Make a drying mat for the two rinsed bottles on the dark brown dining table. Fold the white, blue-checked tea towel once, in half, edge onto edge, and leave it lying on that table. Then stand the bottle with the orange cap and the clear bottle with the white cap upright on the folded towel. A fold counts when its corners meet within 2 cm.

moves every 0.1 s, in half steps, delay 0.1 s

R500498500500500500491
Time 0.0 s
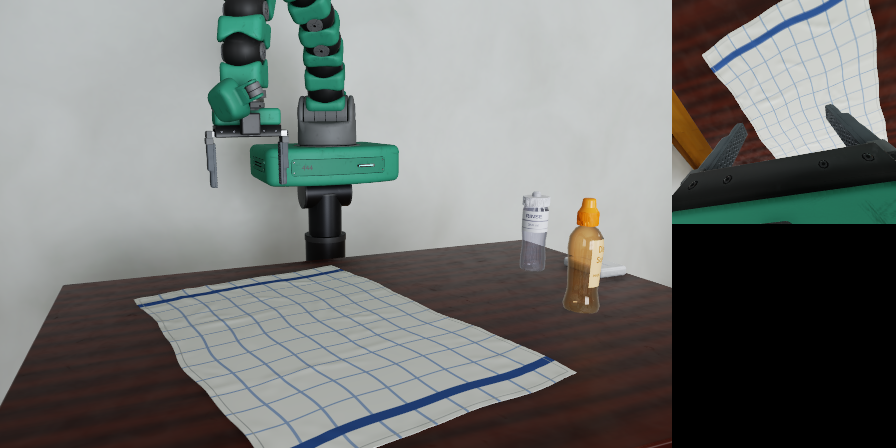C512 R460534483500600500595499531110e466428527

R492510497498504501500
R479530492498512501475
R462554488496522500500
R451572482494528501485
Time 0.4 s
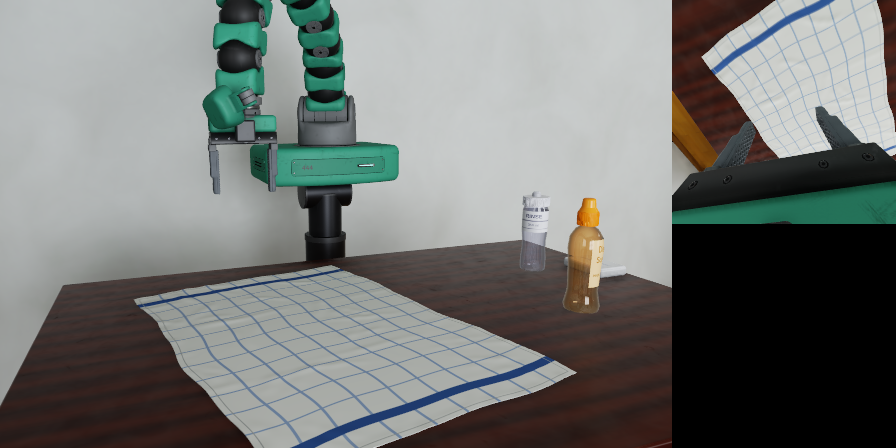C512 R457539482500600500597500526085e465430526

R446580480494532501500
R442582477494532501484
R440586477492532501500
R443584479492534501486
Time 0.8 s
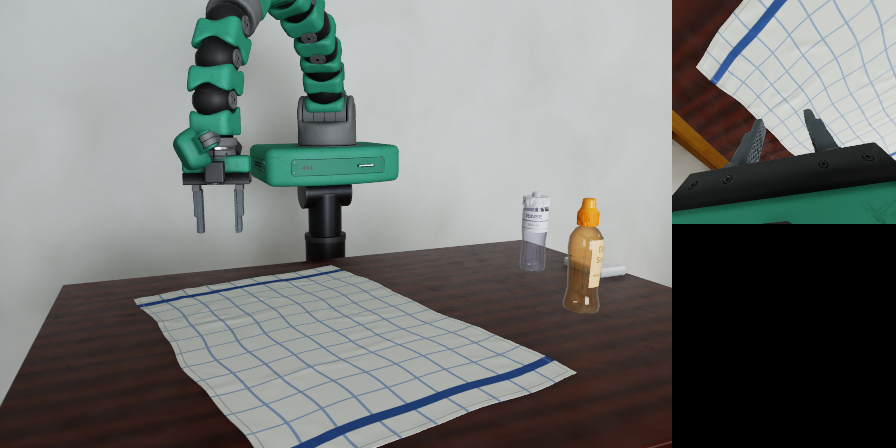C512 R446556477500600496600500504054e458444520

R444586480492534501500
R445582478490534502500
R448580481492532501500
R454574485494528502500
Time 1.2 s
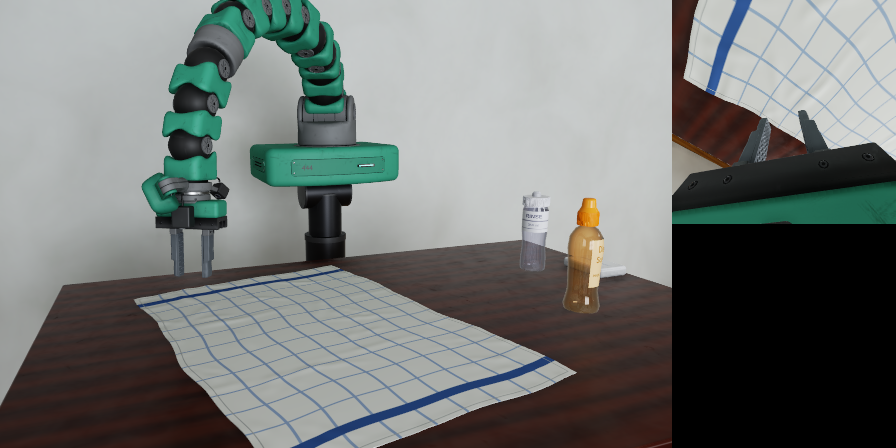C512 R435574473498600492598500479040e451461516

R460566487494524502500
R471546488494518502500
R483528496496512502500
R492510497
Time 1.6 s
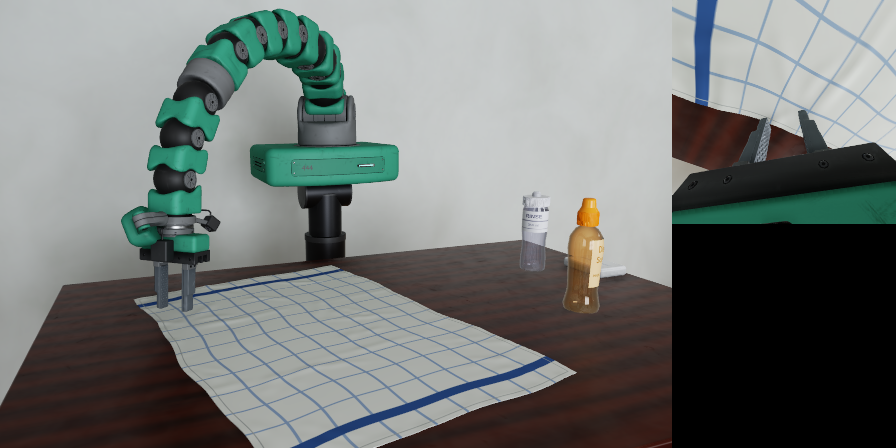C512 R427587470496599490593500464040e447475513

hold
hold
hold
R500496500
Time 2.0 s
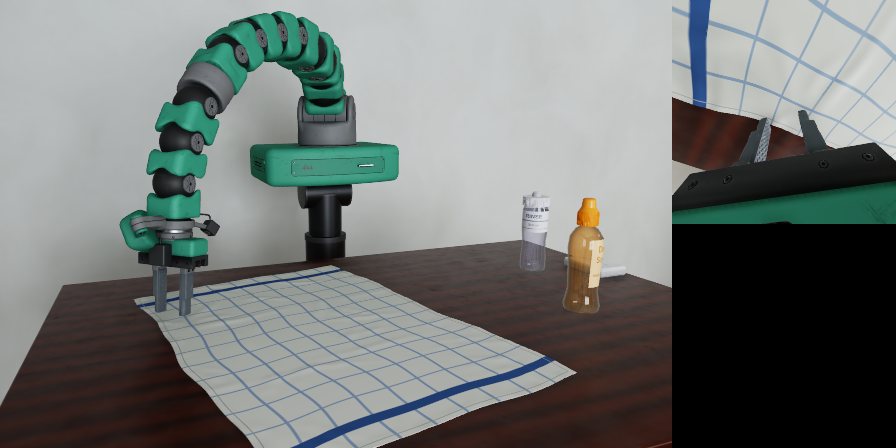C512 R427588470495599489593500463040e447477513

hold
R500494500
R500494500
hold
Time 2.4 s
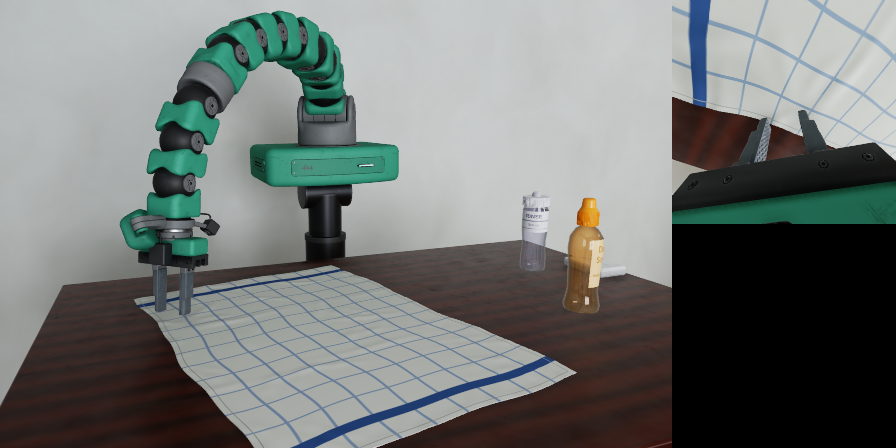C512 R427587470495599489593500463040e447476513

hold
hold
R501502502
R501506502
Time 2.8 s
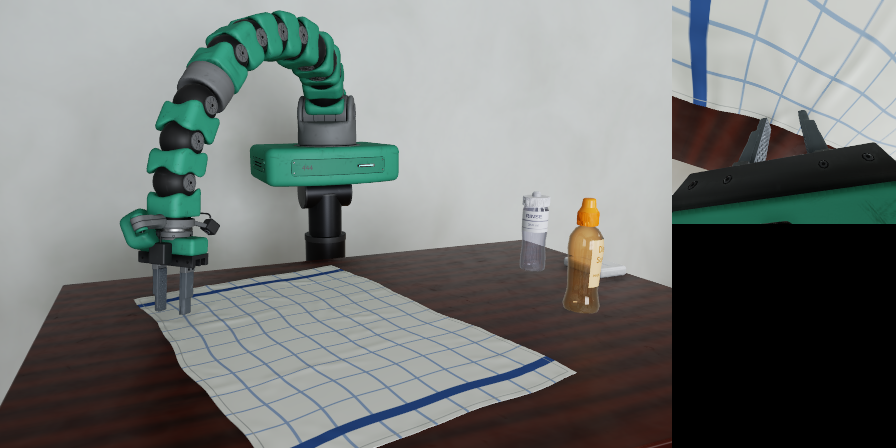C512 R427587470495599489593500463040e447476513

R500510500
R500510500
R500510500
R499508503
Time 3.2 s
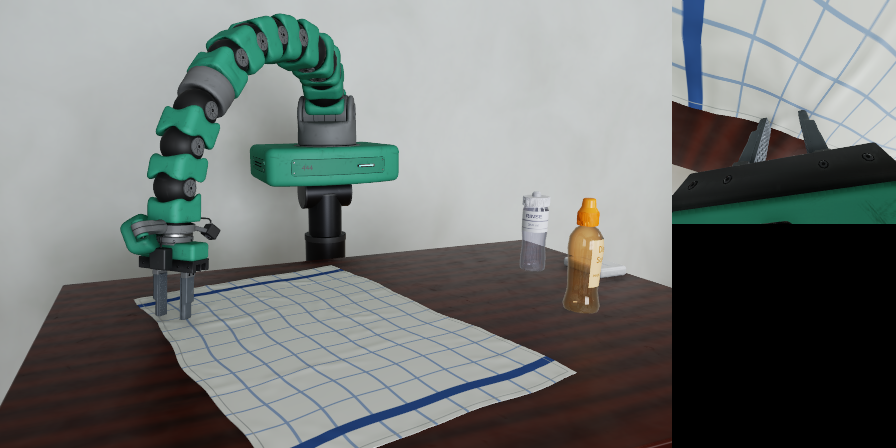C512 R427590470495599489593500463040e448478512

R499510503
R501510502
R500510500
R500498500
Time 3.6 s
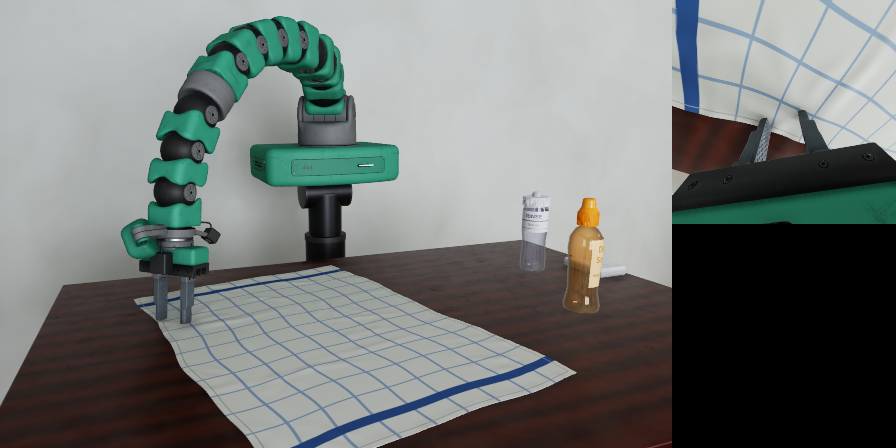C512 R427591470495599489593500463040e448480512

hold
hold
hold
hold
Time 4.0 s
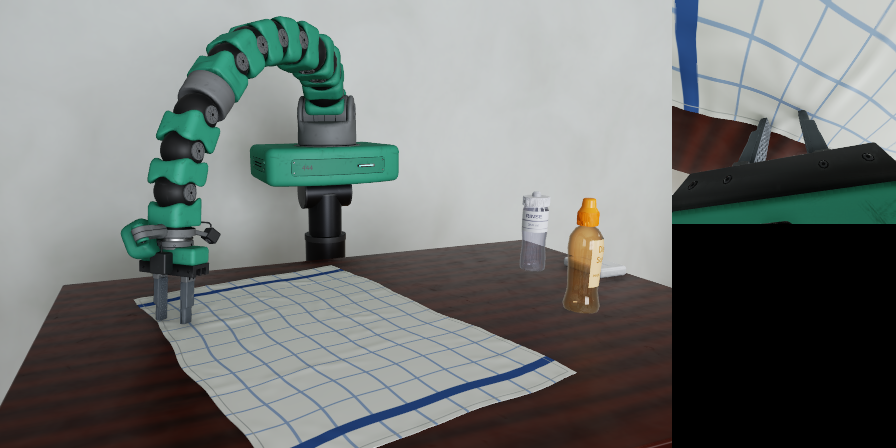C512 R427591470495599489593500463040e448480512

hold
R497498499
R492500492
R485502480
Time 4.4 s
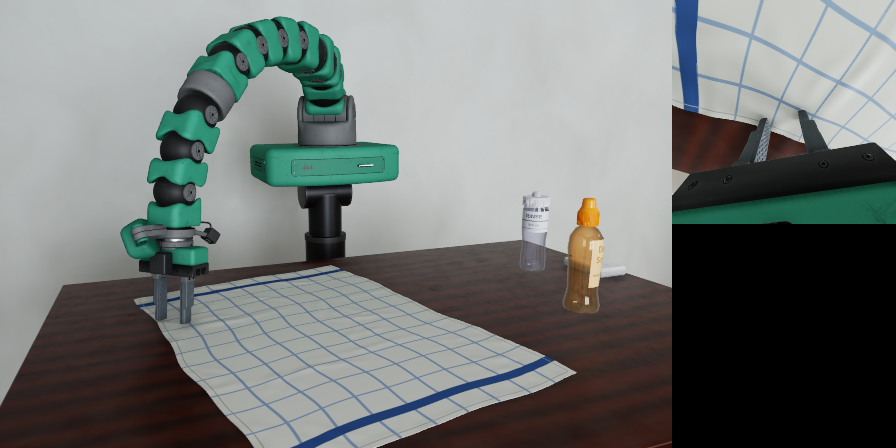C512 R427591469495599489593500463040e448480512

R478502468
R471502458500502500500
R463502444
R461502443498502501500
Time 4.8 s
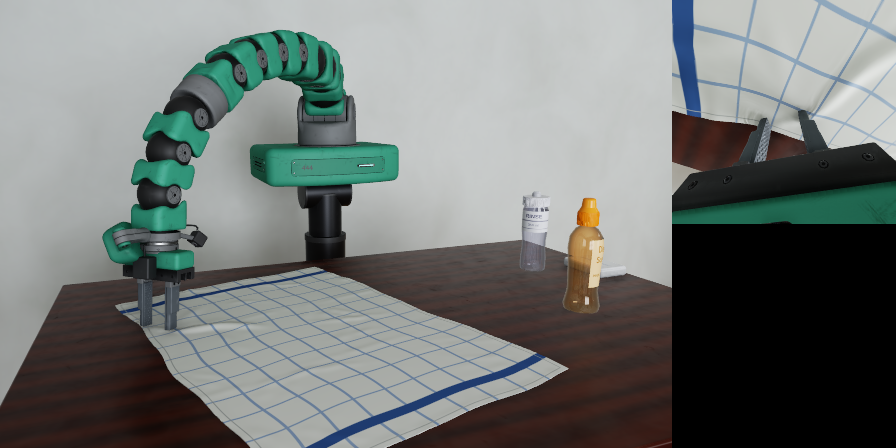C512 R421591462496599489593500462040e447485509

R461502445498502501500
R468502455
R479502466498502501500
R486502478
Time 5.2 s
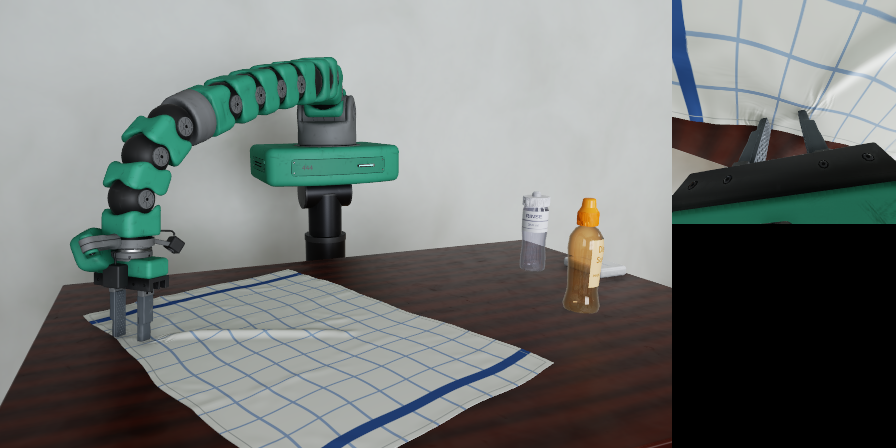C512 R414591451496599490592500462040e445498505

R490502491
hold
R497502499
hold
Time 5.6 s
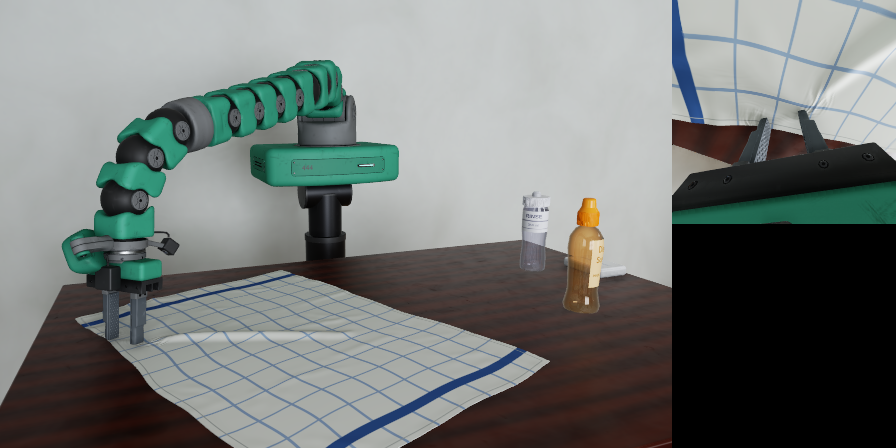C512 R413591449495599489592500461040e444504505

R504492498
R516472496498498501500
R532450493494496502500
R555436492493494503500
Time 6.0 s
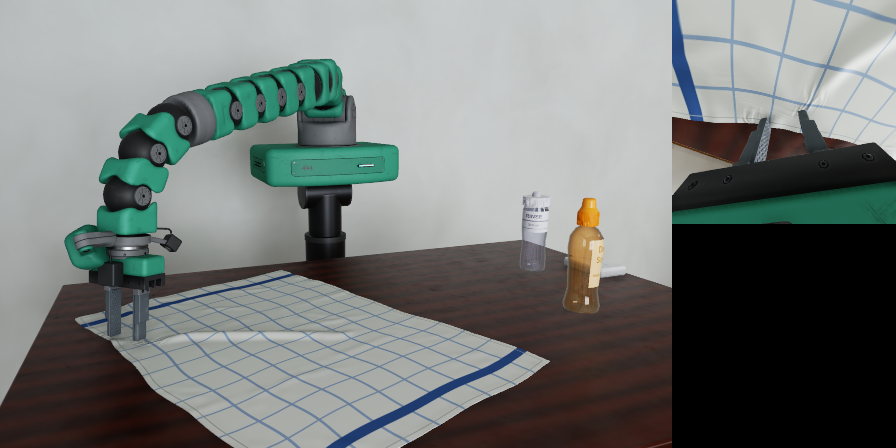C512 R415588448495599488592500462040e445501505

R578436489492494501500
R599450486494494501500
R607470485494494501500
R613484480492492501500
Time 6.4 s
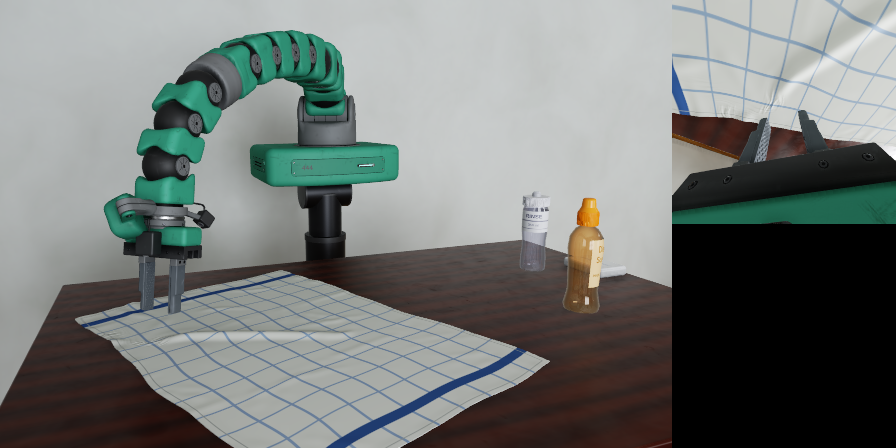C512 R432577446494598482594499466040e455481504

R616492486494492502500
R615492484494494501500
R616494481494494501500
R611498485494494501500
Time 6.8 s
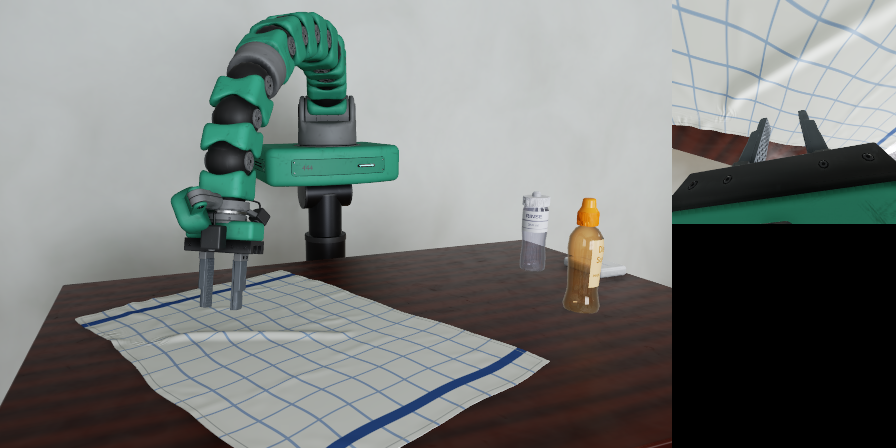C512 R456576442494597476596499470040e470474503

R614496486494494501500
R614492482492494501500
R614492482492494501500
R613494485492492501500
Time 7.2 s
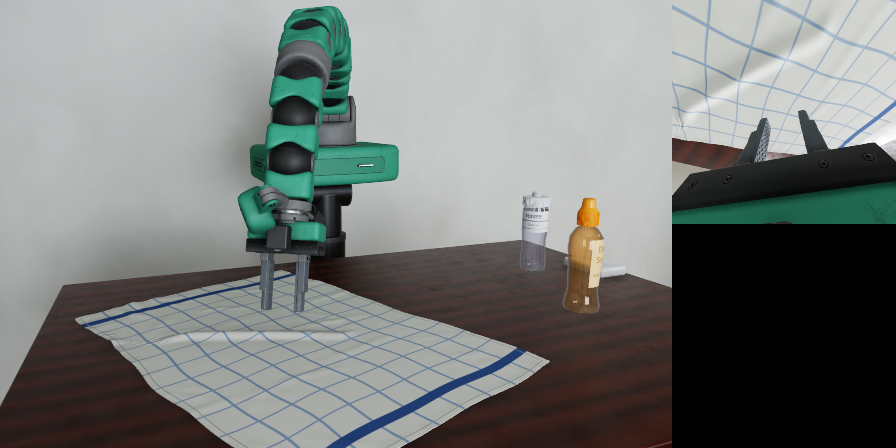C512 R480576438494596472597499475040e486472502

R615492484492492501500
R615494484494494501500
R615494484494494501500
R613494485491494499500
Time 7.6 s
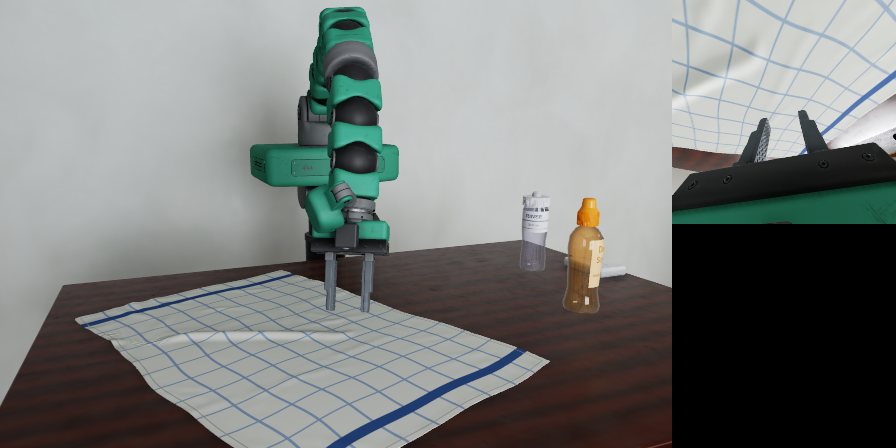C512 R504575435494594467598499480040e504472501

R615492484491492499500
R617494485492492501500
R613494485492494501500
R615494484492494501500
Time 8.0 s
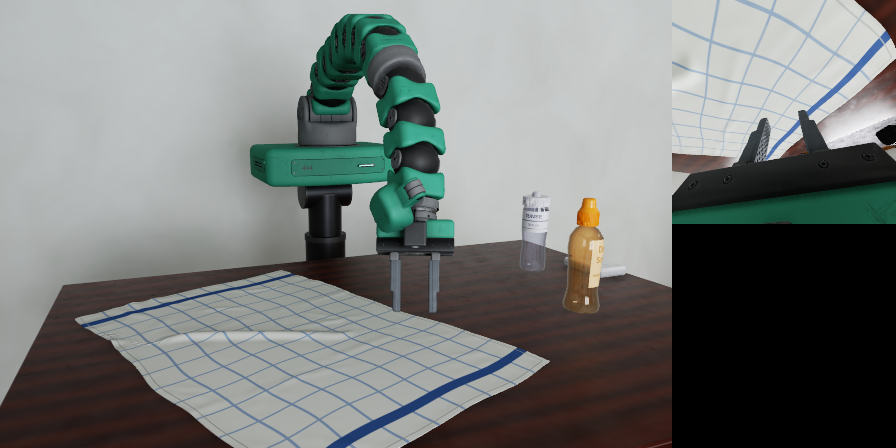C512 R528574431495592461599499484040e521475502

R613498485492494501500
R613502485492492501500
R607514487492492501500
R596530485491494499500
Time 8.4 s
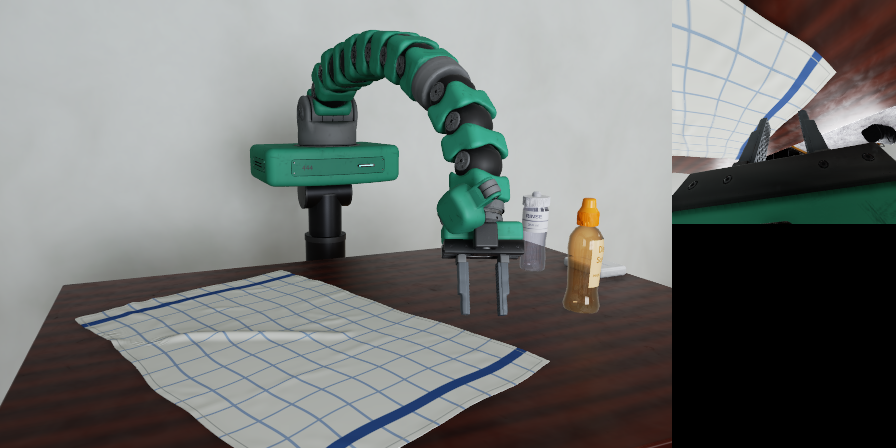C512 R552575427496590456599500489040e537482504

R579544491492494501500
R551548493494496501500
R534536494494496501500
R513522499
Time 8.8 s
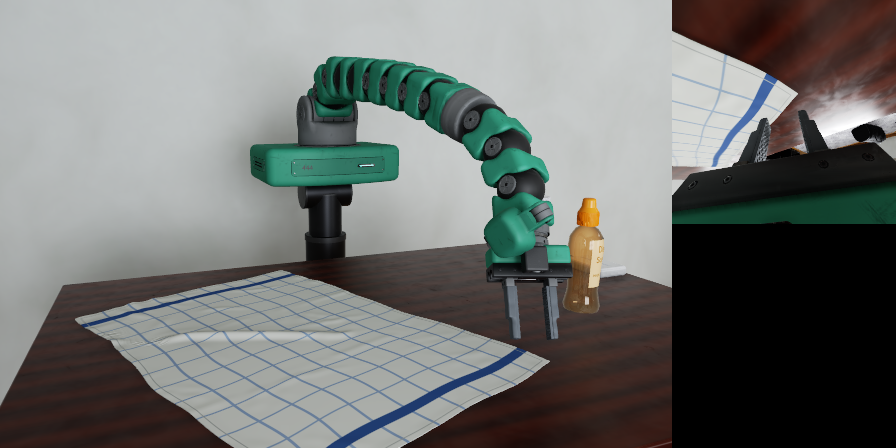C512 R567584425496588453600500493040e548498506

hold
hold
hold
hold
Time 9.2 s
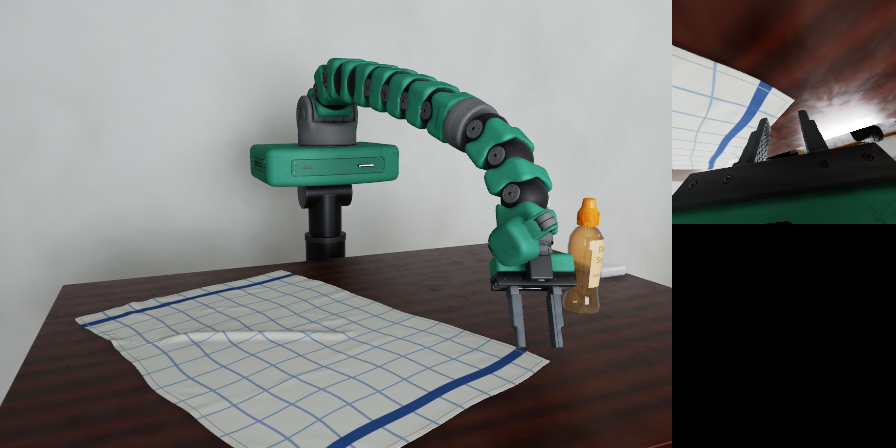C512 R568586425497587451600500494040e549502507

hold
hold
R498498501
hold
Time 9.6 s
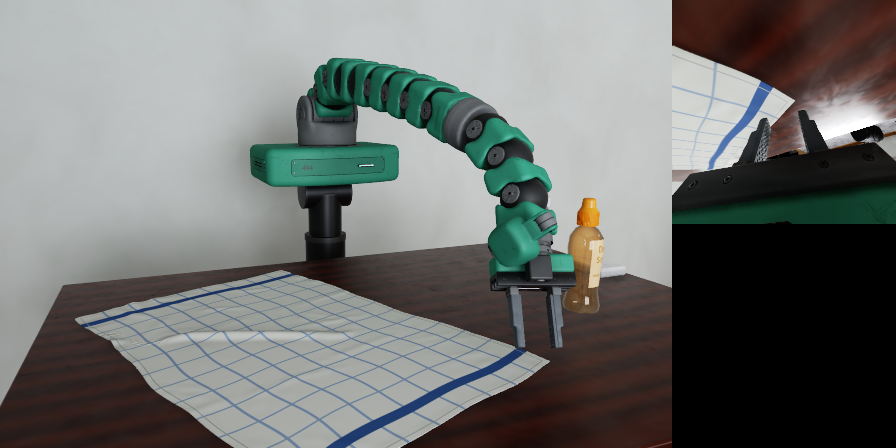C512 R568586425497587451600500494040e549502507

R498496501
hold
hold
R499500503
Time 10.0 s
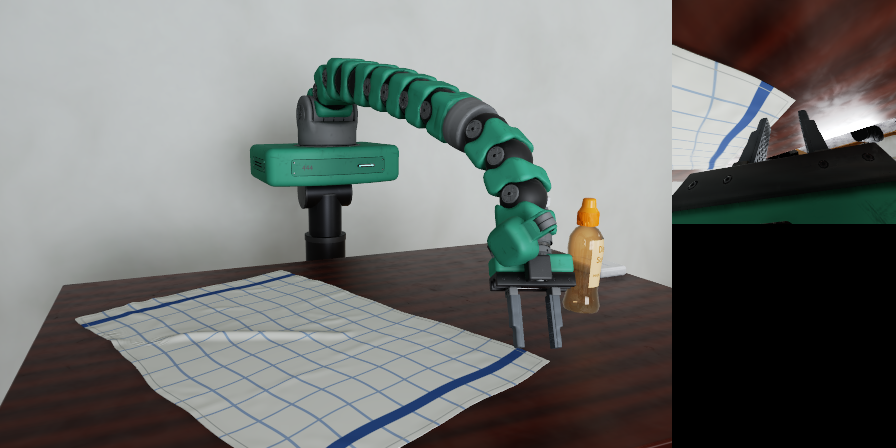C512 R568586425497587451600500494040e549502507

R499504503
R499506503
R499506503
R499506503
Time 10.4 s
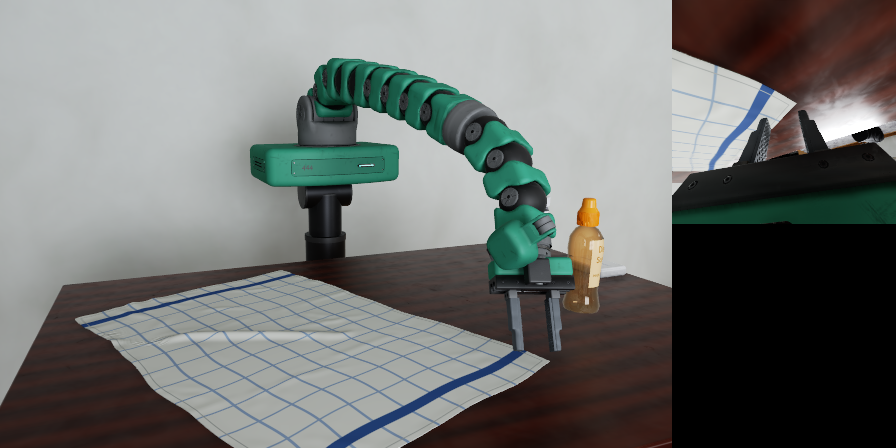C512 R567587425497587451600500494040e549503507

R499508503
R498508501
R498508501
R500506500
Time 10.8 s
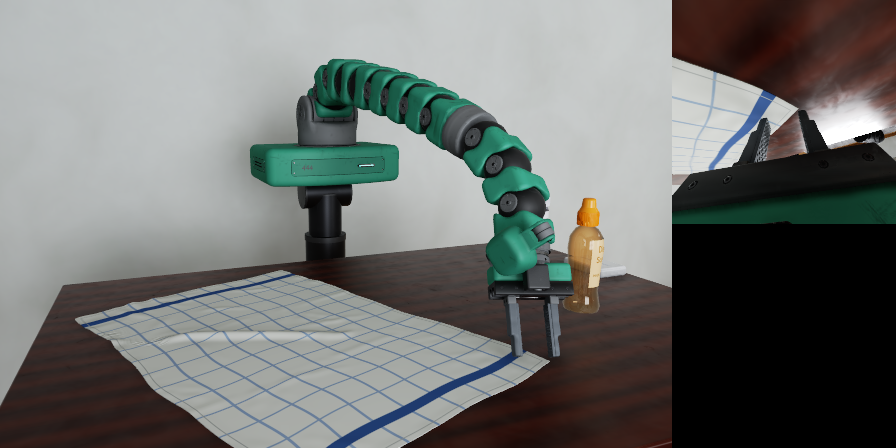C512 R567589425497587451600500494040e548505507

R501506502
R501506502
R501496502
hold
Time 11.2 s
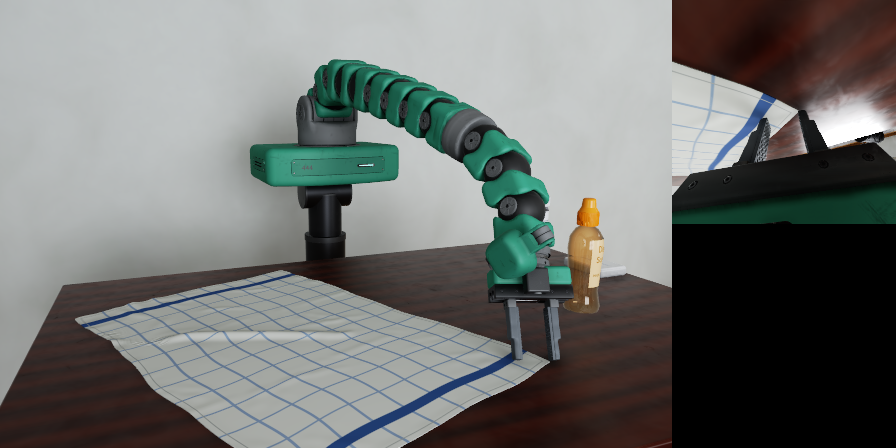C512 R567590425497587451600500494040e548507507

hold
R498498501
hold
hold
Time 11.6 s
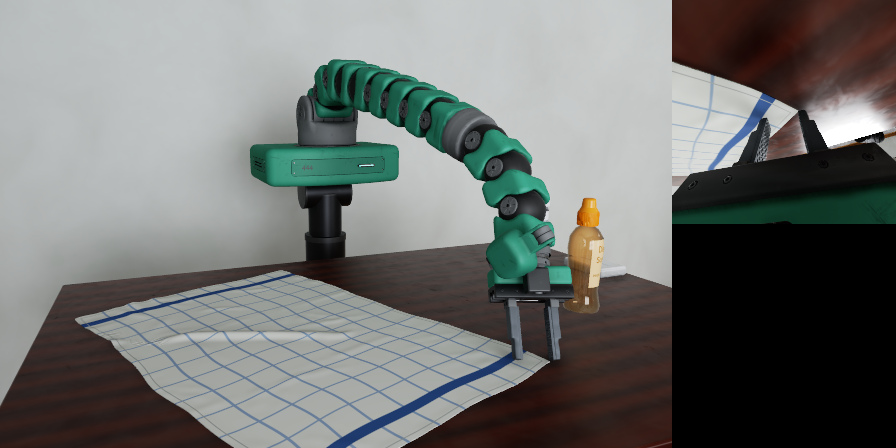C512 R567590425497587451600500494040e548506507

R496498502500500500490
R493498503500500500490
R490500502500500500490
R492500501500500500490
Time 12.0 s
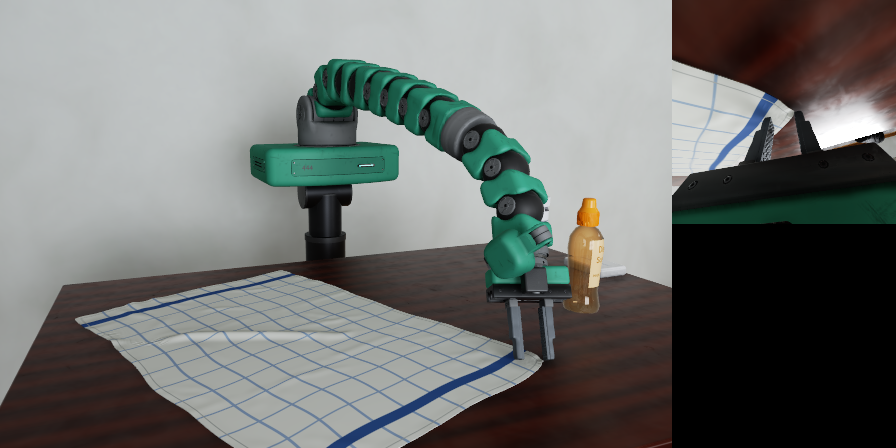C512 R567590425497587451600500494030e548506507

R492498501500500500490
R492498501500500500490
R489500500500500500490
R490500502500500500490
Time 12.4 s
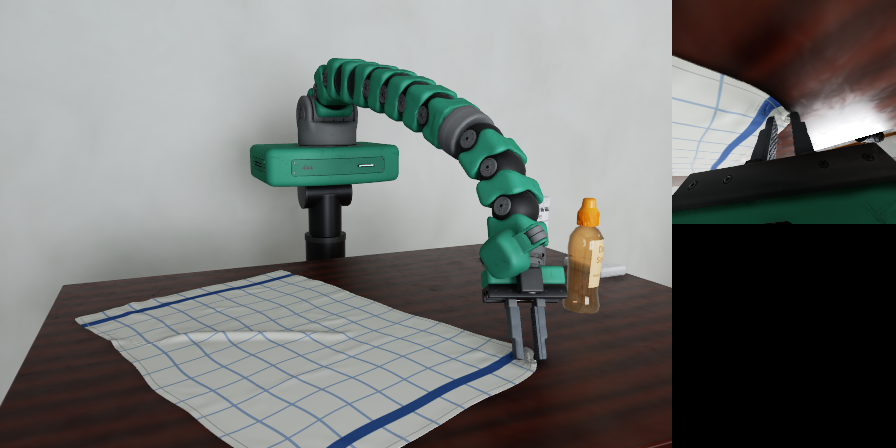C512 R565590425497587451600500494012e547504507

R490498502500500500494
R492500501500500500495
hold
hold
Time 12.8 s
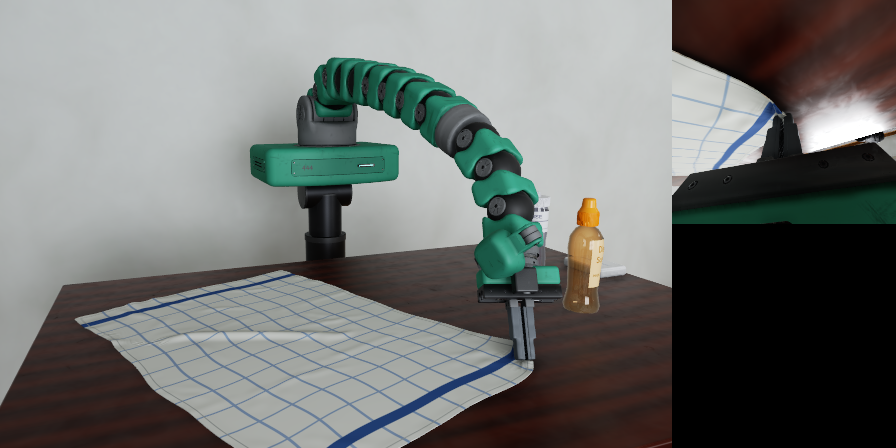C512 R563590425497587451600500494002e546503506

hold
R488476514504506498500
R478450525506514498500
R468420533505520496500
